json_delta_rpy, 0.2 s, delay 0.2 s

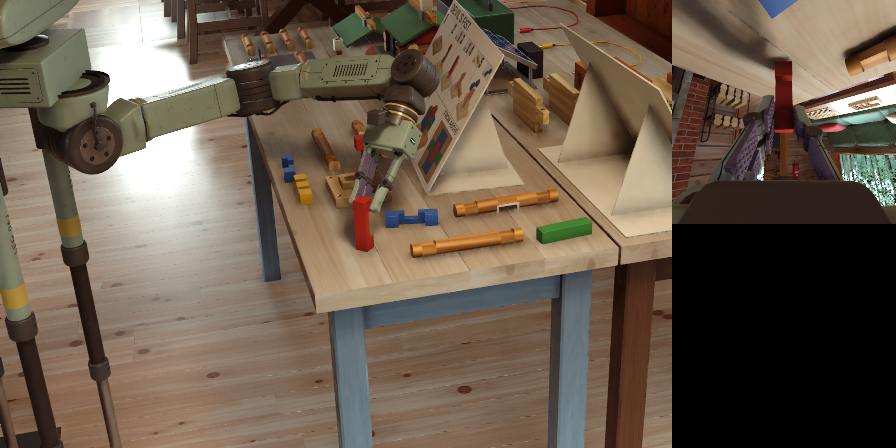R 741 -37 86, -31 -64 -71, 90 -44 1, 23. Base. Camera 969 -1643 852, -16 88 -45, 99 14 -7

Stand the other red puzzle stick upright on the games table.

{"arm": {"grip": 0.31}}
